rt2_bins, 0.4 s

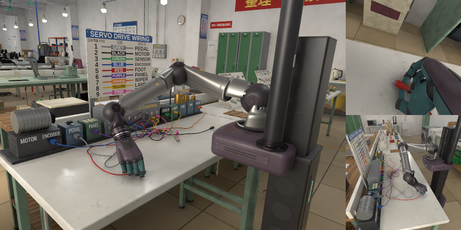R 295 358 -5, -7 -18 -98, -93 38 0, 2, tips 17 34 106, 19 58 108, 6 44 69, -9 40 62, -21 40 55. Base. Camera -268 855 403, 63 -74 -25, -75 -66 4

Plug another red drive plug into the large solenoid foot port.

0 128 128 128 128 128 128 255 128 127 128 127 129 128 128 128 124 128 129 125 127 128 126 128 128 128
